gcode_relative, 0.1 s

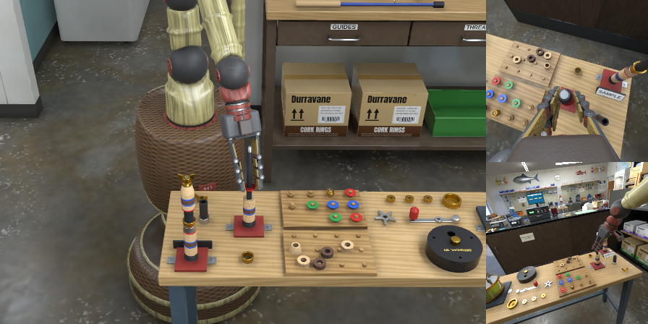R 600 -4 156, 45 0 -90, 0 -100 0, 30. Base. Camera 1798 -462 1153, -76 28 -59, 34 94 0

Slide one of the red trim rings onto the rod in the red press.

G91 G1 X0.0 Y0.0 Z-8.9 A0.0 B0.0 C0.0 S22.3
